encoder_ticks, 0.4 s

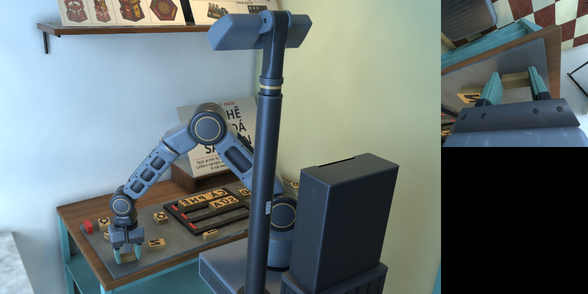R joints -56 35 106 -1 39 -117, 309 371 39, 0 -1 -100, 11 99 -1, 49. Torso joints 489. Base. Camera -711 695 790, 79 -50 -35, -52 -85 4
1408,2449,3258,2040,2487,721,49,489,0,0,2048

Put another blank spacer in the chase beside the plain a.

1408,2427,3258,2040,2510,721,40,489,0,0,2048
